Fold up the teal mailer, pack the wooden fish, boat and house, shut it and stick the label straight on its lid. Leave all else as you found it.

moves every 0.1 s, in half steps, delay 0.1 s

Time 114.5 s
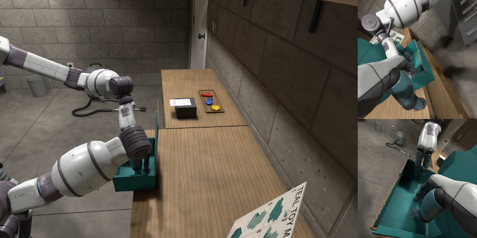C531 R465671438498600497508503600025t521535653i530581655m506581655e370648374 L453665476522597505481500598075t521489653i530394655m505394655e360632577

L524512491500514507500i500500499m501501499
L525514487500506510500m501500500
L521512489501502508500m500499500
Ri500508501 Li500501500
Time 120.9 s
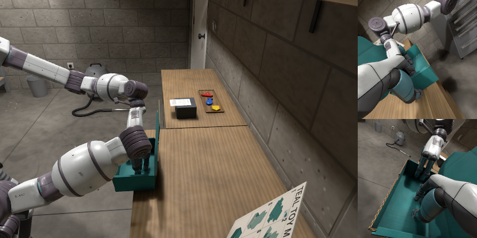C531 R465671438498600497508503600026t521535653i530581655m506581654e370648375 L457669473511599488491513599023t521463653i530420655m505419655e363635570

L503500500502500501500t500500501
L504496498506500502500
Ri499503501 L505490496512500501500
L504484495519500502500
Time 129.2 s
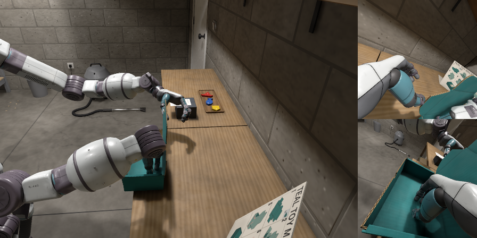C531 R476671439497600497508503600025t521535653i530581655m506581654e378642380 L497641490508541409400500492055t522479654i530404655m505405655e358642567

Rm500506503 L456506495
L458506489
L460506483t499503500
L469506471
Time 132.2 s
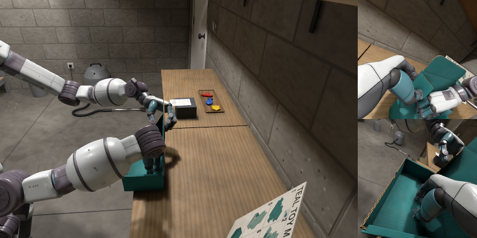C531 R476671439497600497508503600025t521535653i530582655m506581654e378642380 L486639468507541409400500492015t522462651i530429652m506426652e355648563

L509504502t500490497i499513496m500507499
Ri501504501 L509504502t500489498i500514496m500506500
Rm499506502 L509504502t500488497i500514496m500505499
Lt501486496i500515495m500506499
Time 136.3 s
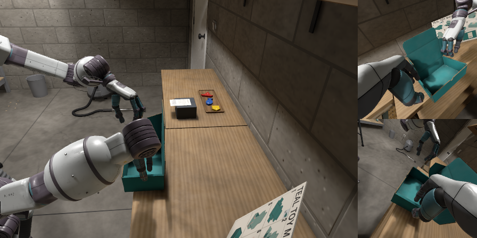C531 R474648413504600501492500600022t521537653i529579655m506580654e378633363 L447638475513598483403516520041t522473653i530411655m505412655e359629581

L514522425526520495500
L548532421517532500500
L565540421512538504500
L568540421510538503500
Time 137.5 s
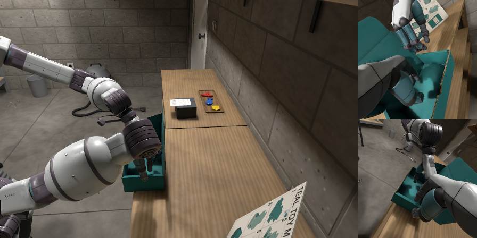C531 R474648413504600501492500600022t521537653i529579655m506580654e378633363 L470664447513599502420509560040t522472653i530411655m505412655e376626556

hold
hold
L500500500
R499498502 L498498499
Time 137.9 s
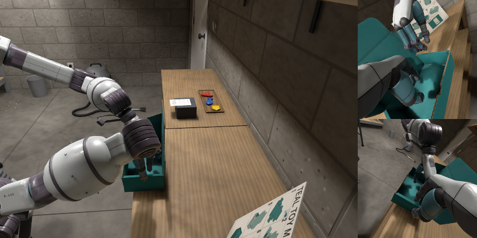C531 R474648413504600501492500600022t521537653i529579655m506580654e377633363 L470664447513599501420510560040t522472653i530411655m505412655e376627556

hold
L498498499
hold
hold
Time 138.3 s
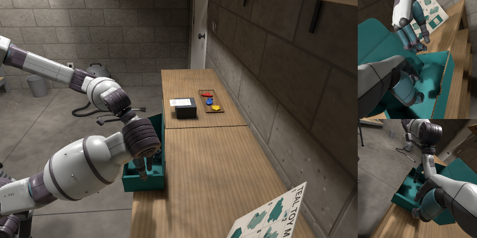C531 R474648413504600501492500600022t521537653i529579655m506580654e378633363 L469663447513599501420510560040t522472653i530411655m505412655e376627556

L501514498
L501526498500498500500
L501534498
L503532500
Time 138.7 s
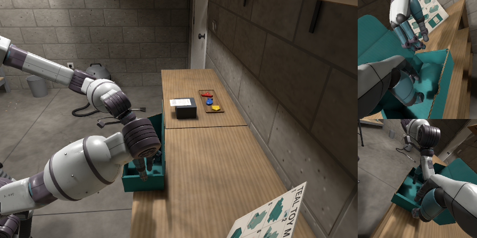C531 R474648413504600501492500600022t521537653i529579655m506580654e378633363 L469667446513599501420510559040t522472653i530411655m505412655e376628555

L503532500
R500504500 L503528500500498500500
R500518497500498500500 L501520498
R499536494
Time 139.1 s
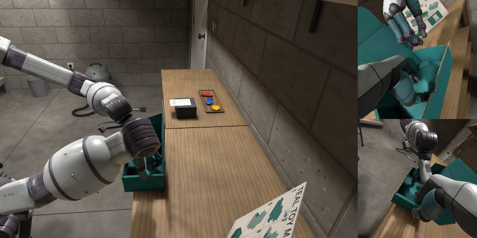C531 R473649413504600501491500600022t521537653i529579655m506580654e377633363 L470671446513599501419510558040t520472653i530411655m505412655e375630553

R502540497499498502500
R504532498 L503518502
R503528500 L503518502t503500501
R504536498
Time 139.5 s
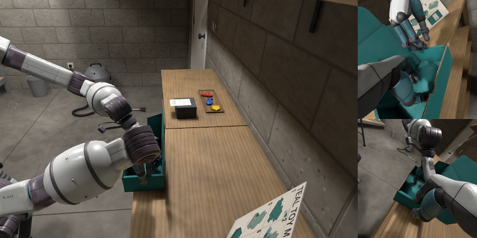C531 R473653413504600501490499600021t521537653i529577654m506580654e376634363 L469671446512599502419509558039t520471653i530411655m505412655e375630553

R505542496i501503501
R506544495497500500500i501504502 Lt503502501
R505546494i501505503 Lt503503501
R505542494i501507503m500501501
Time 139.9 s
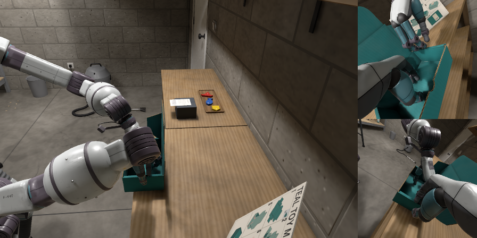C531 R473653413504600503490498600019t521537653i530575652m506579654e376634364 L469671446513599502419509558038t520470653i530411655m505412655e375630553

R505524494i501508504 Lt503504501
R505502494i501509504 Lt504505501
R504484491496504502500
R504470488498512506500i501507502
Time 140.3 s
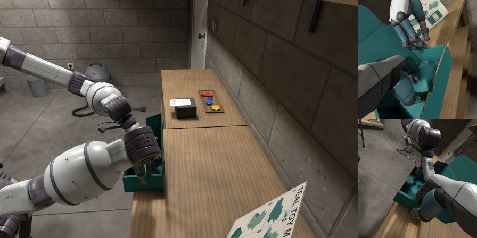C531 R473652412502600501492499600023t521537653i530582656m506579655e377634363 L470671446512599502419508558041t520473653i530411655m505412655e375630553

R503466482502522511500i500502500
R501476476505530516500i499497499 Lt505502501
R501488473506534519500i499495498
R502490471507534520500 Lm501500500
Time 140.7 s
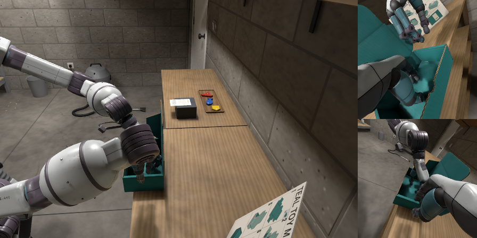C531 R473647408494600504508497600023t521537653i530582656m506579655e377633362 L470671446512599502419509558040t521472653i530411655m505412655e375630553

R503492472507534520500
R502492471506534519500
R502490471506534519500
R502490471506534519500 Lm499500500
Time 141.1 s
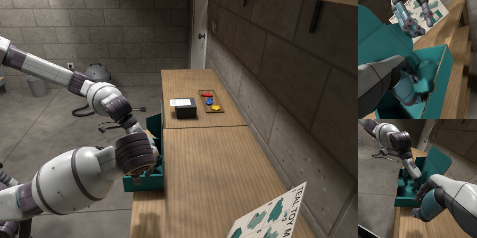C531 R472644402480597512536496593022t521537653i530579655m506579655e374633359 L470671446512599502419509558041t521473653i530411655m506412654e375630553

R502492471507534520500 Lt504502501
R500492470507534520500
R502492471507532520500
R505494474508532519500 Lm500499500
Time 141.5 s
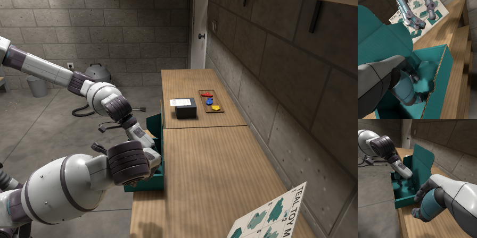C531 R471641397470593523559498581022t521537653i530579655m506579655e372634356 L470671446512599502419509559040t521473653i530411655m506412654e375630553

R510496477514532515500
R516498479519532512500 Lt504502501
R520500480520532513500
R520502480520532513500
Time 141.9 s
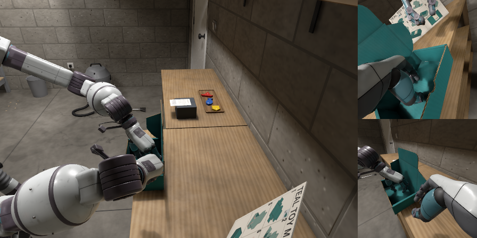C531 R474639393468585541576497565022t521537653i530579655m506579655e369636355 L470671446512599502419509559040t521472654i530411655m506412654e375630553

R517502480522530511500 Lm500499500
R517502480522530511500 Lt504502500
R517504480520532513500
R517502480520532513500
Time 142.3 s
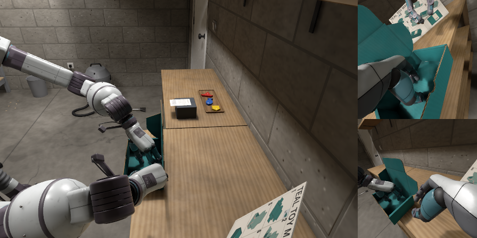C531 R477639390472576558587496548022t521537653i530579655m506579655e367639356 L470671446512599502419509558040t521472653i530411655m506412654e375630553

R516502482522532511500
R518502483522532511500
R526502489522530511500e491522521
R540500497522526511500
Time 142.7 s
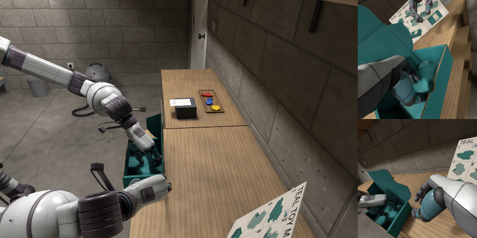C531 R481638387482562576597499524022t521537653i530579655m506579655e362645358 L470671446513599502419509558041t521473653i530411655m506412654e375630553

R569498515520518507500 Lt505501501
R594500528519514504500
R607498538520512503500
R601500539519510502500
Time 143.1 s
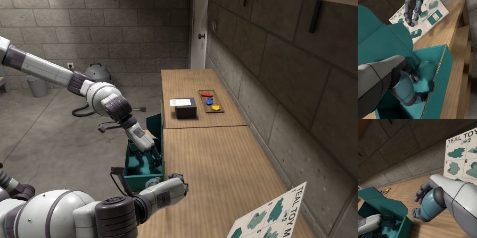C531 R496636391488551585599501514022t521537653i530579655m506579655e369643364 L470671446513599502419509558041t521472653i530411655m506411654e375630553

R566500525512508501500
R526502509503504500500
R504502498
Lm499500500
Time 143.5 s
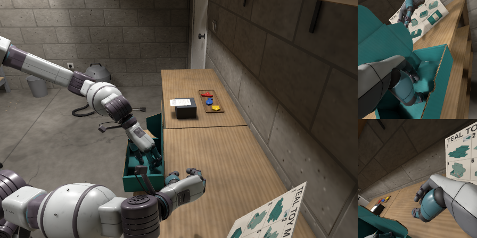C531 R506635396490544589599501511022t521537653i530579655m506580655e379636371 L470671446512599502419509559040t522472653i530411655m506411654e375630553

R497504498 Lt504501500
R464506485491496498500
R426508469484492498500
R406506459480490497500
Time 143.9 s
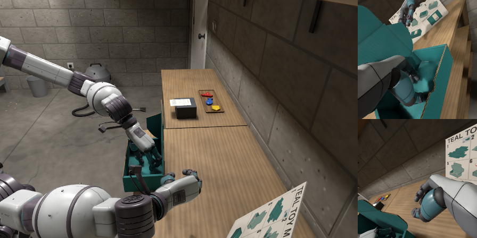C531 R501636394489548587599500512022t521537653i530579655m506580655e376638369 L470671446512599502420509559041t522473653i530411655m506412654e375629553

R406508462480488497500
R430508477479482494500 Lt504501501
R454508495480474493500
R476504509480470493500 Lm501500500
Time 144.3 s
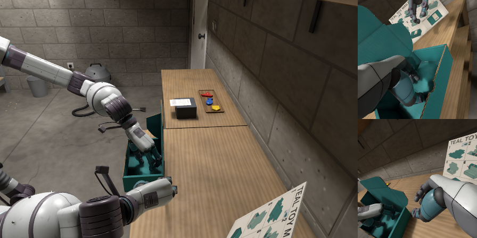C531 R483638388483563576597498524022t521537653i530579655m506580655e363645358 L470671446513599502419509559040t521472653i530411655m505412654e375630553

R486504512480468490500
R489504514478468489500
R490504517480468490500
R490502517480468490500
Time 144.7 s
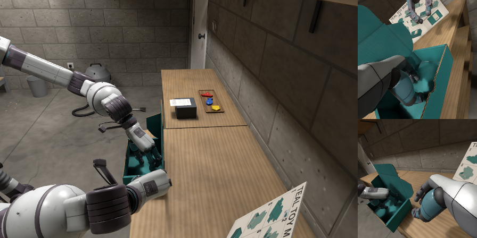C531 R479639390473575561589496545022t521537653i530579655m506580655e367640357 L470671446512599502419509558040t522473653i530411655m506412654e375630553

R490504517480470490500 Lt504500501
R488504516480470487500
R487506518480470487500
R487504518480470490500
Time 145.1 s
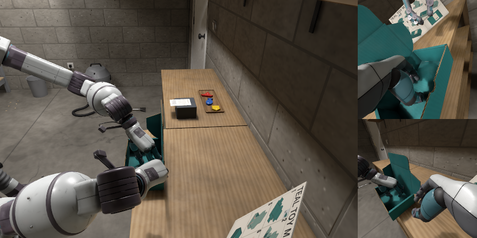C531 R476639392469584545578496562022t521537653i530579655m506580655e370637356 L470671446512599502419509558040t522472653i530411655m506412654e375629553

R488504519480470490500
R493506520482470487500
R496510522486468485500
R499510524490468483500
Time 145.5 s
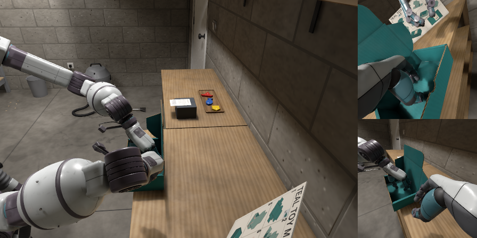C531 R473640395470592526563499578022t521537653i530579655m506580655e372634356 L470671446512599502419509558040t522472654i530411655m506412654e375629553

R502512527493468482500
R504512528495468484500
R505512526495468484500
R505512526493468482500 Lt503501500
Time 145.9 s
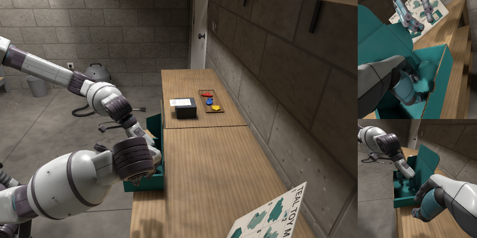C531 R473643401479597514540496592022t521537653i530579655m506580655e375632359 L470671446512599502419509558040t522472654i530411655m506412654e375629553

R505514526494468481500
R505514526494468481500
R503512525493468482500
R503512525493466482500
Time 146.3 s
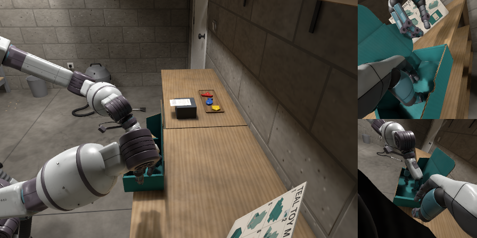C531 R474645406490599505516496599022t521537653i530579655m506580655e377632361 L470671446512599502419509558040t521472653i530411655m506412654e375630553

R503512525496466482500
R503514525496468482500
R503516522495472484500
R502522514497482490500
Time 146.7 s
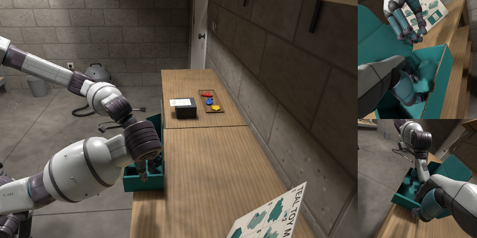C531 R475648412503600501493499600022t521537653i530579655m506580655e379631363 L470671446512599502419509558040t521472653i530411655m506412654e375630553

R502528504
R501522498500500500500
hold
hold
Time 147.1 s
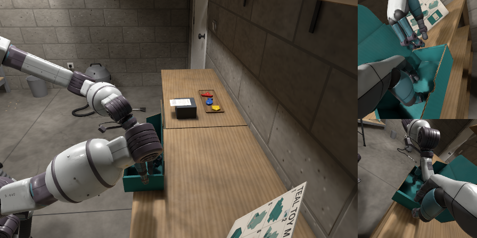C531 R475651412504600501490500599022t521537653i530579655m506580655e378633363 L470671446512599502419509558040t521473653i530411655m506412654e375630553

hold
R503510502
R503516502
R502522501
R503522500
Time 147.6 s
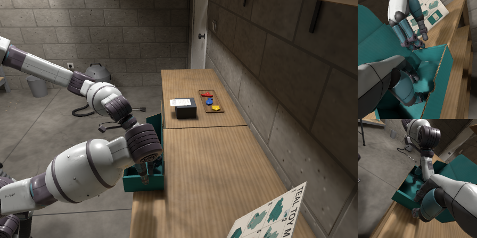C531 R475653413504600501490500600022t521537653i530579655m506580655e377633364 L470671446512599502419509558040t521472653i530411655m506412654e375630553

R501528498
R502536497 Lt504501501
R502544497
R504550495496500502500i501503502
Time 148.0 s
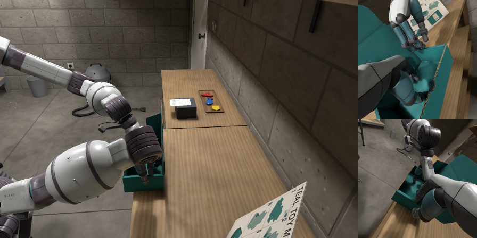C531 R475653413505600502490498599020t521537653i529576653m506579655e377634364 L470671446513599502419509558039t522471653i530411655m506412654e375630553

Ri501505502
Ri501506503 Lt503504501
R503548492
Ri501507503
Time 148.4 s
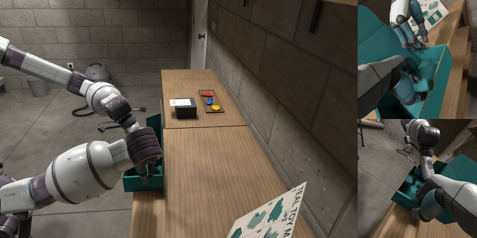C531 R475654414504600503490497599019t521537653i530576653m506579654e377634364 L469671446513599502419509558038t521470653i530411655m506412654e375630553

Ri501508503 Lt504505501
Ri501509504
R503544492 Lt504506501
R503520492i501510504
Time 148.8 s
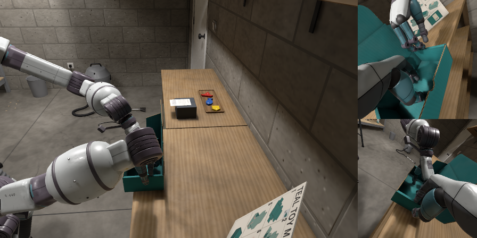C531 R475653413504600503490497599020t521537653i530576654m506579655e377634364 L469671446513599502419509558038t521470653i530411655m506412654e375630553

R502494494494500501500i501510503 Lt504506501
R502478491496508505500i501509502 Lt504506501
R502468487500516507500i500504501
R501470478502524514500i500496499
